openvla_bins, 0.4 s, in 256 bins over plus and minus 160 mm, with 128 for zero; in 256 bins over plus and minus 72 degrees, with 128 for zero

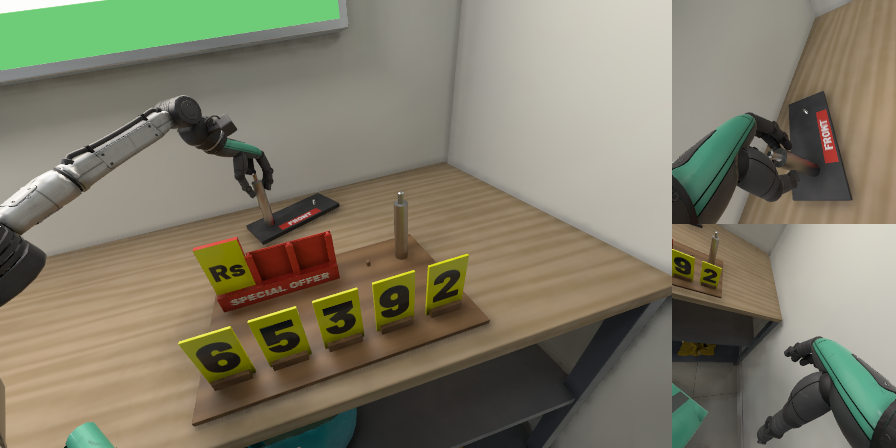R 322 102 -91, 15 83 53, 33 -55 77, 96, tips 15 -12 123, 21 106 124, 4 106 125, -13 107 122, -28 104 102. L -189 -86 631, 14 84 52, -53 51 -68, 28, tips 16 -25 124, 24 -69 125, 6 -68 125, -10 -43 56, -22 -41 51. Base. Head 30 18. Camera 357, -14 -83 -53

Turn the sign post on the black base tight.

128 128 128 128 128 128 255 128 128 128 128 128 128 128 128 128 128 128 128 128 128 128 128 128 128 117 66 87 84 127 128 129 128 128 128 128 127 129 128 130 133 129 130 133 128 128 128 128 128
